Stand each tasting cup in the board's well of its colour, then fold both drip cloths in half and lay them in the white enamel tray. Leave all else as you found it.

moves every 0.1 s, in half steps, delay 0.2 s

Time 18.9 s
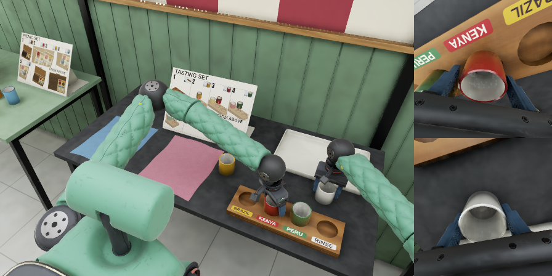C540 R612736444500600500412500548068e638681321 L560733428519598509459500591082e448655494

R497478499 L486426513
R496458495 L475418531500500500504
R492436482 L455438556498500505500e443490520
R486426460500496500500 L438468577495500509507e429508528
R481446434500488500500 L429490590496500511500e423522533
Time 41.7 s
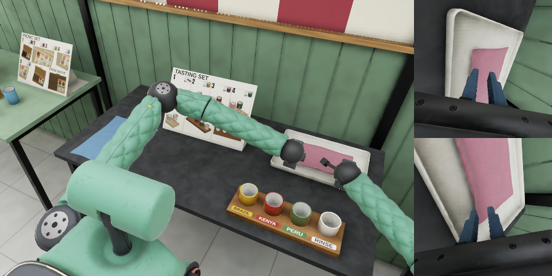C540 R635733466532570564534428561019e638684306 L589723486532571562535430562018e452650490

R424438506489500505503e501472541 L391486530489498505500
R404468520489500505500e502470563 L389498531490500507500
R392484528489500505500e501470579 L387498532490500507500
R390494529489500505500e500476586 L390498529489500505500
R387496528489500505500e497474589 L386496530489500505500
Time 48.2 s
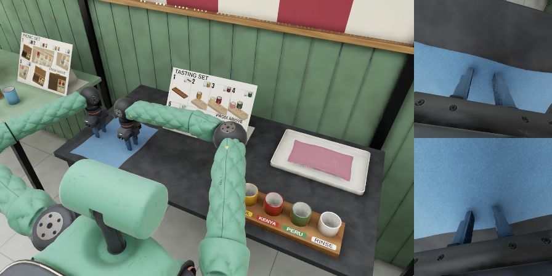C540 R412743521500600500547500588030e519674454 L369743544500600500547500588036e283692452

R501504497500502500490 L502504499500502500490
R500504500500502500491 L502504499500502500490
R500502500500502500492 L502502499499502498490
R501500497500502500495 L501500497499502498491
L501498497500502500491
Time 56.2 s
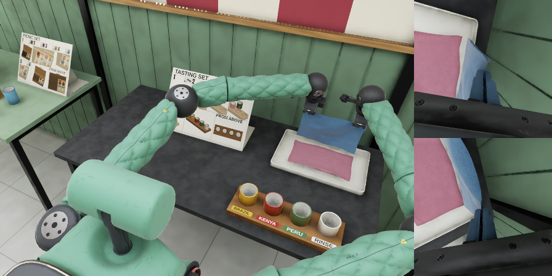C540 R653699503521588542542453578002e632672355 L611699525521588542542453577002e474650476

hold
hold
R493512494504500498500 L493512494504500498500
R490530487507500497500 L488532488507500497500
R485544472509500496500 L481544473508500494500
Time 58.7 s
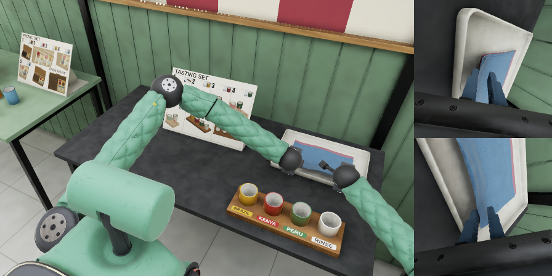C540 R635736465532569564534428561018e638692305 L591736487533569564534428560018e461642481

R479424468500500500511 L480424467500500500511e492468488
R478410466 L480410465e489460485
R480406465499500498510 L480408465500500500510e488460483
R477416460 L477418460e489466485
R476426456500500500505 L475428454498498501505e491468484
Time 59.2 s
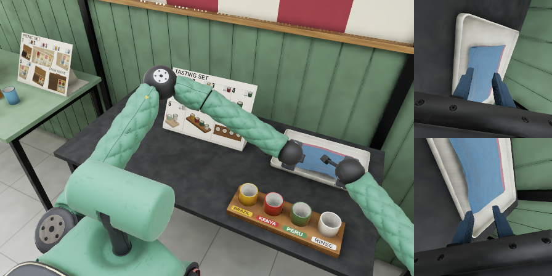C540 R630718456533569564534428561045e637689298 L587717479533569564534428560045e456631478

R477444460 L477446460e496478486
R482462471 L483462473500500500500
R491478484 L492480486
L496490495
hold
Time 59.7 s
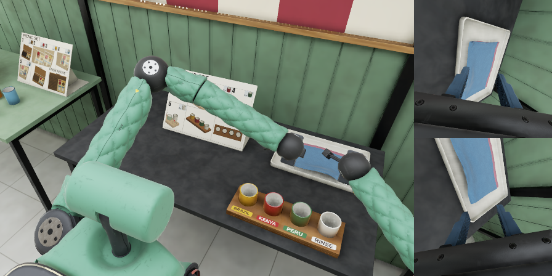C540 R626705448533569564534428560050e636687292 L582705470533569564534428561050e452623475

hold
hold
hold
L495494498
R497494497 L497494497
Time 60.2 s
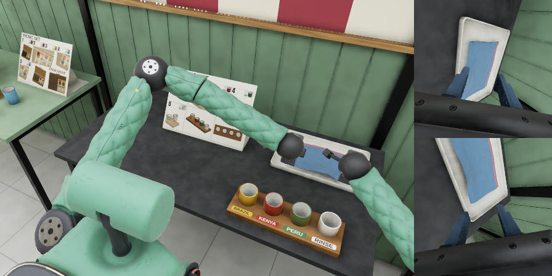C540 R626705448533569564534428561050e636687292 L583705470533569564534428561050e452623475

L497494497
hold
hold
hold
hold
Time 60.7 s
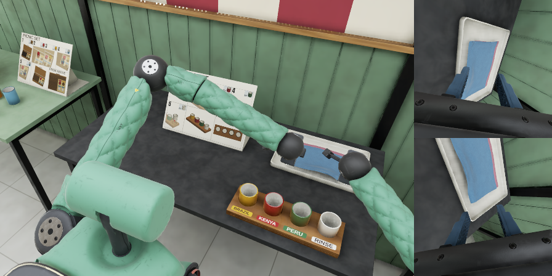C540 R626705448533569564534428561050e636687291 L582705470533569564534428561050e452622475

hold
hold
hold
hold
hold
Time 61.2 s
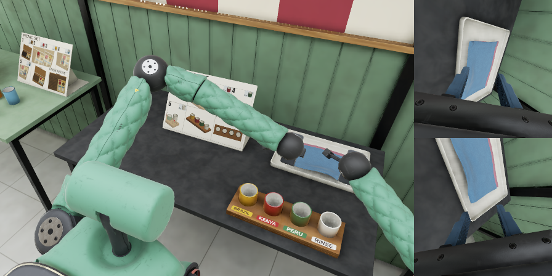C540 R626705448533569564534428561050e636687291 L582705470533569564534428561050e452622475

done
